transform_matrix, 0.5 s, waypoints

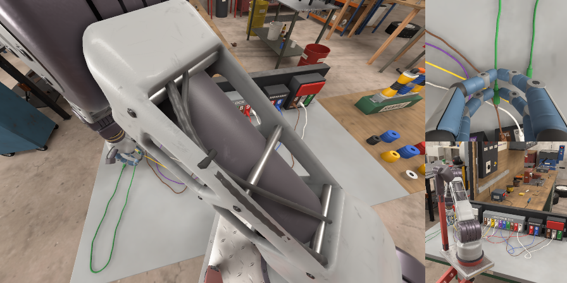R 420 597 63, -4 -1 -100, -27 96 0, 0, tips 18 -4 144, 18 8 144, -18 11 145, -18 -11 145. Base. Head 16 55. Camera 243 210 594, 55 16 -82, 28 -96 0
matrix: -0.961 -0.273 -0.044 0.420 -0.273 0.962 -0.013 0.597 0.046 -0.001 -0.999 0.063; gripper: 0.000; thumb: 0.018 -0.004 0.144; index: 0.018 0.008 0.144; middle: -0.018 0.011 0.145; ring: -0.018 -0.011 0.145
base: 0.000 0.000 0.000
head: 0.282 0.962

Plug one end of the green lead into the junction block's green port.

matrix: -0.950 -0.310 -0.031 0.484 -0.310 0.951 -0.016 0.540 0.035 -0.005 -0.999 0.143; thumb: 0.018 0.003 0.141; index: 0.018 -0.003 0.139; middle: -0.018 -0.003 0.139; ring: -0.018 0.003 0.139
